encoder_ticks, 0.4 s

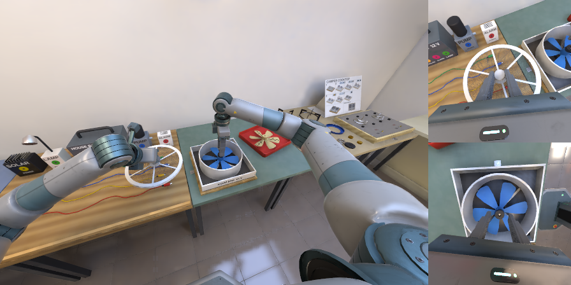R joints 72 38 -68 98 -103 102 156, 632 -230 100, 0 0 -100, -98 20 0, 50. L joints 63 32 -62 128 -138 99 63, 614 89 156, 60 -16 -79, -26 -97 0, 31. Torso joints 696. Camera 137 -27 610, 72 -24 -65, -32 -95 0
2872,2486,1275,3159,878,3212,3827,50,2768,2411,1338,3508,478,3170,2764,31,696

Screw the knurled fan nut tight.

2954,2549,1227,3177,891,3208,3626,50,2795,2280,1298,3426,461,3152,2729,21,697
